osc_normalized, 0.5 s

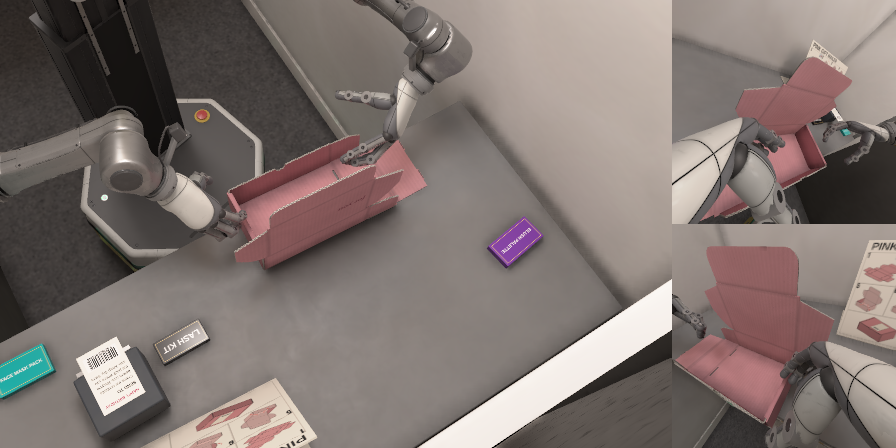R 464 -142 976, -14 56 -82, 96 -13 -25, 71, tips 12 7 134, 25 95 135, 6 94 135, -11 96 131. L 537 107 1018, -69 -60 -40, -72 56 40, 104, tips 9 10 133, 25 -111 135, 7 -113 136, -12 -113 131. Base. Camera 951 -451 2170, -23 32 -92, 74 68 5

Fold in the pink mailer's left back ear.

[0.221, 0.313, 0.013, -0.521, -0.110, 0.060, -0.37, 0.000, 0.000, 0.000, 0.000, 0.000, 0.000, 0.000, 0.000, 0.000, 0.000, 0.000, 0.000, 0.002, 0.004, -0.001, 0.000, 0.000, 0.000, -1.00, 0.000, 0.000, 0.000, 0.000, 0.000, 0.000, 0.000, 0.000, 0.000, 0.000, 0.000, 0.000, 0.000, 0.000, 0.000]
